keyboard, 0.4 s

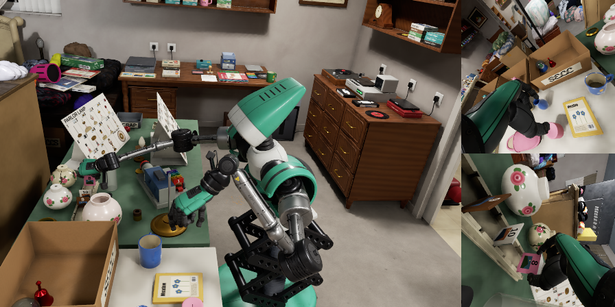R -566 899 1390, -19 76 62, -98 -12 -15, 29, tips 15 16 124, 14 76 125, 6 44 65, -10 40 58, -21 40 52. L -71 657 806, -1 100 0, 94 0 33, 37, tips 15 -11 124, 15 -83 126, 6 -43 74, -10 -40 66, -21 -39 60. Base. Camera 1701, 4 46 89, 100 -8 0

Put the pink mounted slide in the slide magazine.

R> d17 r43 s32 q5 j1 x15 middle 0 1 -1 ring -1 1 -1
